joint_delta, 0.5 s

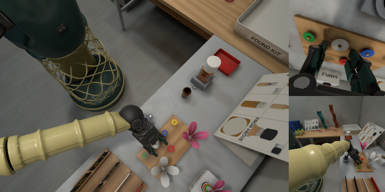R joints 106 32 59 103 63 56 -95, 850 -84 47, 53 0 -85, 1 100 1, 52. Torso joints 582. Camera 860 -122 784, -26 22 -94, 74 67 -5

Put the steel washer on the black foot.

R500500500501500500501483
